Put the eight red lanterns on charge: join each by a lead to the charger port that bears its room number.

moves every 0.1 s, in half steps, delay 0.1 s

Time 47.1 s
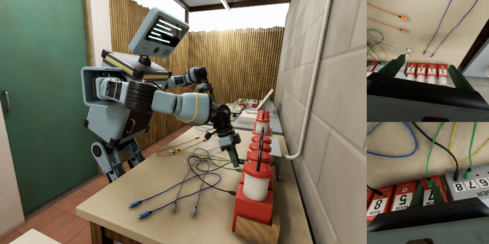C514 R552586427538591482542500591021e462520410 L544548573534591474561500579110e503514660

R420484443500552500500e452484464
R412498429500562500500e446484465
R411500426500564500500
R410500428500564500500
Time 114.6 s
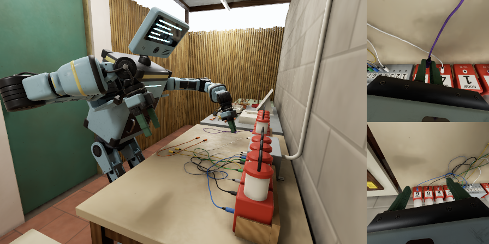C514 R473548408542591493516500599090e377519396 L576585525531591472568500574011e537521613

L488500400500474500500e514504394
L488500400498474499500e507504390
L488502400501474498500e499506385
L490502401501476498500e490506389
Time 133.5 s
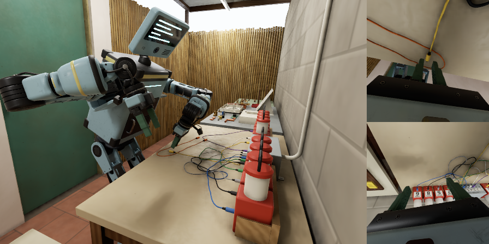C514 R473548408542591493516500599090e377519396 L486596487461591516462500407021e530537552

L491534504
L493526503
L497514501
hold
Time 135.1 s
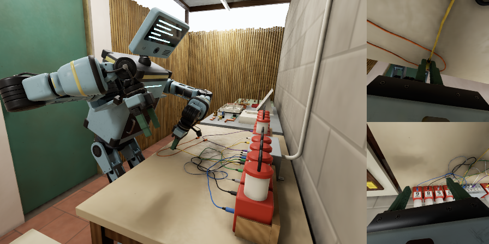C514 R473548408542591493516500599090e377519396 L486596488461591515464500407011e531537553

L549454496502452501500e524472542
L554476495500438500500
L557494494498434499500
L557500494500434500500
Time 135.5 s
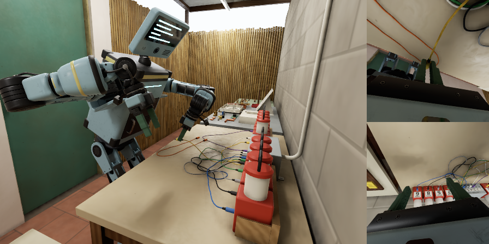C514 R473548408542591493515500599090e377519396 L495585487458591503494500400011e535531562

L557500494500434500500
L558500493500432500500e512492549
L560502494498432499500e511490548
L560500496498434499500e509490543
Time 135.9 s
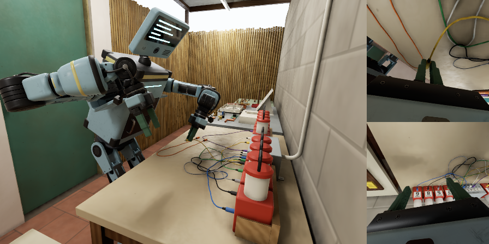C514 R473548408542591493515500599090e377519396 L507585486462591482543500410011e538531573

L559500498500434500500
L562500497500432500500
L562500497500432500500
L562500497500434500500
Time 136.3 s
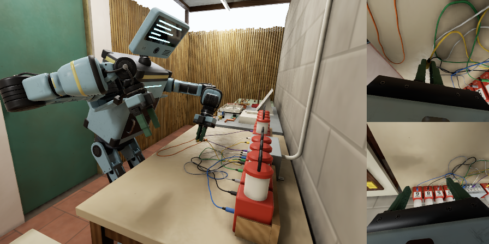C514 R473548408542591493516500599090e377519396 L519585485473591467577500436011e540529581

L562500497501434498500e502484515
L563500500501432498500
L564498501498432499500
L563500503500432500500
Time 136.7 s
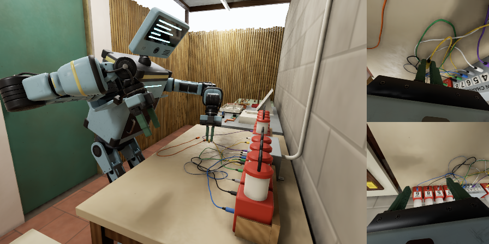C514 R473548408542591493516500599090e377519396 L534585485495591458599500487011e540527585

L563500503500432500500
L562500502500432500500
L562500502501432498500e500492481
L562498505501432498500e498490476
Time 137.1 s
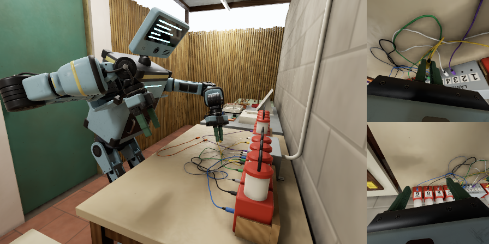C514 R473548408542591493516500599090e377519396 L548585486515591461593500536011e540527585

L563498507498432499500e498494473
L561500506498434499500
L561504506500436500500
L563514503500448500500
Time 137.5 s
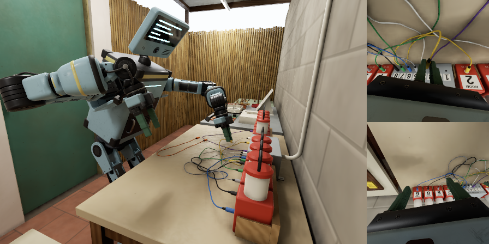C514 R473548408542591493516500599090e377519396 L561585487532591473565500576011e540526579

L563528500500462500500
L549534499501480498500
L534528497
L517514499
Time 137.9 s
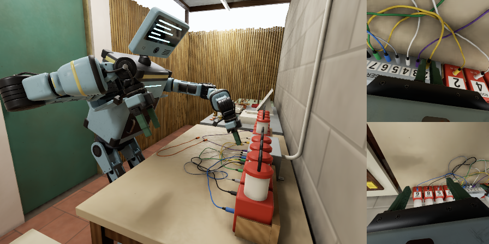C514 R473548408542591493516500599090e377519396 L574590487539591484539500592011e538529572

hold
hold
hold
L508510495
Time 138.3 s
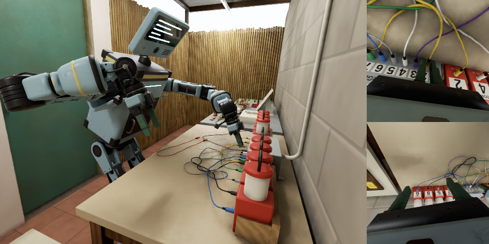C514 R473548408542591493516500599090e377519396 L576592487539590484540499592011e538530571

L514518492
L518516490
L521508489
L522502490
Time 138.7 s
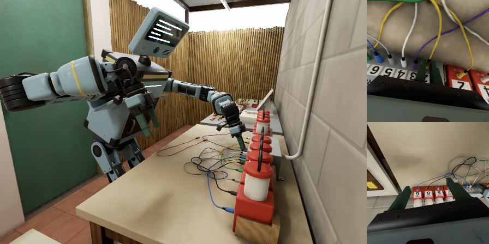C514 R473548408542591493516500599090e377519396 L579595485539591484540499592011e537532569

L522500490e496494484
L525500489498500499500
L528500489
L521500492
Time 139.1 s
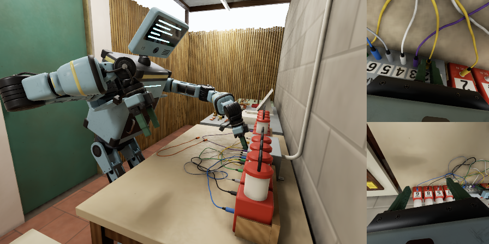C514 R472548408542591493516500599090e377519396 L581595484538591484539499592011e536531565

hold
L521500492
hold
L519500492
L509498496
L500496500
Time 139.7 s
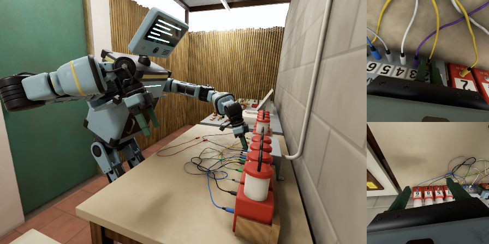C514 R472548408542590493516500599090e377519396 L581595484537592485539499592011e536531564

L497496501
hold
hold
hold
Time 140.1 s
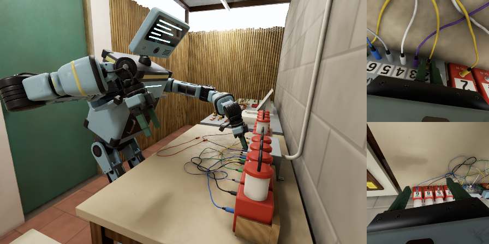C514 R473548408542591493516500599090e377519396 L581595484539591484540500592011e537531566

L497496501500500500510
hold
L499498502
hold
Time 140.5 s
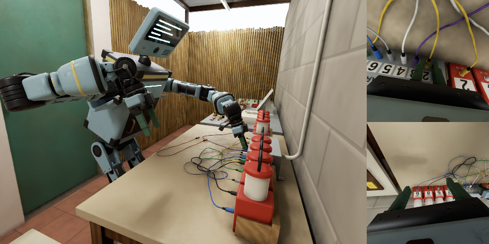C514 R473548408542591493516500599090e377519396 L581594484539591483540500592021e537531566

L500500500
L493488503
L486474508
L475458515500496500500
L461452526500492500500
